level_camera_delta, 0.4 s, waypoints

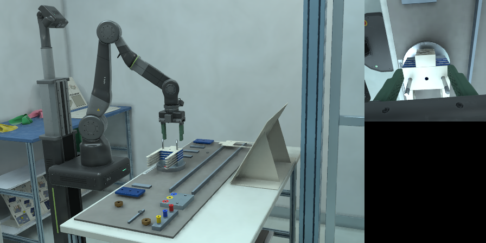R -62 445 1746, 0 100 0, 92 0 -39, 72. Base. Camera 585, -1 21 98, 100 4 0

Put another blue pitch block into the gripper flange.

R473459446500471500500 B500500500
